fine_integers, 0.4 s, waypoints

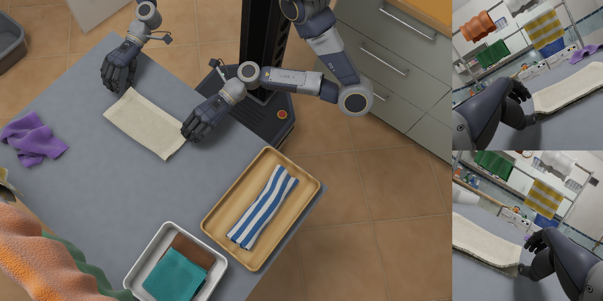R 462 -153 47, 60 20 -77, 79 0 62, 36, tips 15 22 124, 21 72 125, 4 73 125, -13 73 122, -28 75 109. L 443 110 45, 60 -21 -77, -79 1 -61, 36, tips 15 -21 125, 21 -72 125, 4 -73 126, -12 -73 122, -28 -75 109. Base. Camera 766 494 1099, -30 -23 -93, -61 79 0
46213,-15259,4678,18326,19631,8483,3581,1544,2165,12399,2110,7223,12494,415,7268,12493,-1250,7311,12167,-2761,7495,10936,44329,10954,4498,-18264,19761,-8469,3607,1510,-2141,12455,2070,-7217,12521,405,-7281,12562,-1246,-7256,12155,-2750,-7489,10891,0,0,0

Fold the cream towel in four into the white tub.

46562,-18395,8071,19340,20257,6974,3567,1532,2179,12399,2110,7203,12491,419,7326,12492,-1247,7318,12163,-2756,7514,10936,45184,15323,7276,-18890,21037,-9416,3628,1499,-2156,12455,2060,-7196,12491,408,-7301,12568,-1208,-7225,12198,-2700,-7503,10966,-11,17,-2
